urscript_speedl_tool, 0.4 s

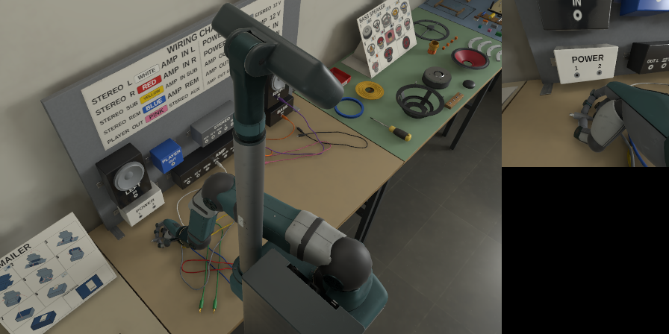R -340 1324 760, -65 75 -16, -23 0 97, 0, tips 18 34 107, 22 56 108, 7 44 66. Base. Camera 1326, 0 77 64, 100 0 0

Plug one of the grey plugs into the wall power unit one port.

speedl(in_tool([0.043, 0.000, -0.046, 0.00, 0.00, 0.00]), a=5)
rq_move(255)
set_thumb([0.000, 0.000, 0.000])
set_index([0.000, -0.003, -0.001])
set_middle([0.000, 0.003, -0.007])
set_base([0.000, 0.000, 0.000])
